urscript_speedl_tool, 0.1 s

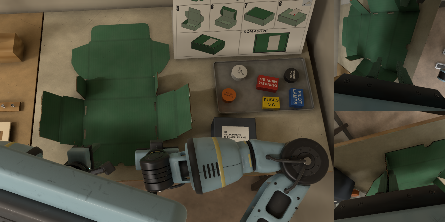R -39 925 210, -3 89 45, -100 -1 -5, 2. L -207 895 187, 15 83 53, 5 53 -84, 41. Base. Camera 978, -1 94 33, 100 1 0

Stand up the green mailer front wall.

speedl(in_tool([-0.004, -0.003, 0.002, 0.00, 0.09, 0.01]), a=5) # right
rq_move(254) # right
speedl(in_tool([0.000, 0.000, 0.000, 0.00, 0.00, 0.00]), a=5) # left
rq_move(161) # left
set_base([0.000, 0.000, 0.00])
